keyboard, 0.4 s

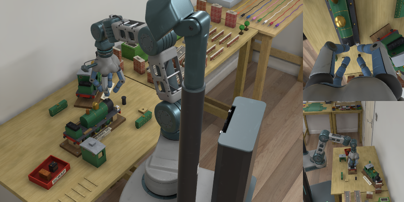R -182 970 1366, 0 100 -1, 8 1 100, 37, tips 0 -28 158, 28 0 157, 0 28 157, -28 0 158. Base. Camera 1121, 0 60 80, 100 1 0

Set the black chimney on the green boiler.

> d35 f45 w63 q21
